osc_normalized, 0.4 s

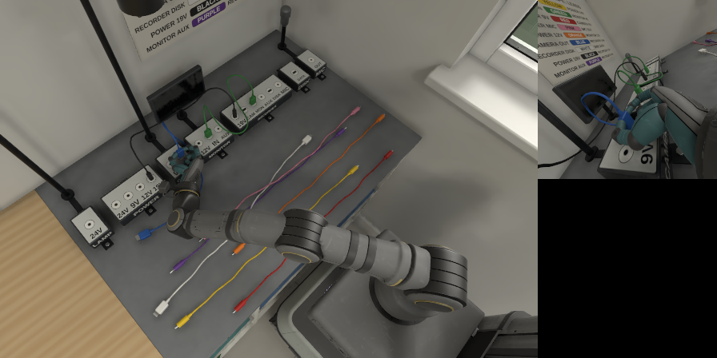R 695 145 855, 98 -7 -18, -7 -100 0, 7, tips 18 25 91, 16 52 93, 6 38 53. Base. Camera 213 326 1655, 29 -34 -90, -69 -72 5

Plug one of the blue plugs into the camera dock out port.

[0.001, -0.004, 0.011, 0.000, 0.000, 0.000, 1.00, 0.001, -0.029, 0.024, -0.008, 0.027, 0.030, 0.000, 0.000, 0.000, 0.000, 0.000, 0.000]
